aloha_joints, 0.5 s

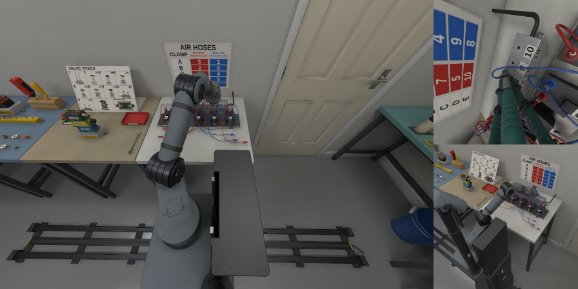R joints 68 41 47 83 70 18 -61, -26 -774 947, 1 -74 -67, -86 33 -38, 15. Torso joints 720. Base. Head -89 52. Camera -59 94 1547, 1 -62 -79, -100 -1 0
[1.195, 0.721, 0.819, 1.447, 1.214, 0.319, -1.071, 0.11, 0.720, 0.000, 0.000, 0.000, -1.560, 0.908]

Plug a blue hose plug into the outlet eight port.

[1.169, 0.755, 0.830, 1.436, 1.243, 0.325, -1.107, 0.23, 0.720, 0.000, 0.000, 0.000, -1.559, 0.908]
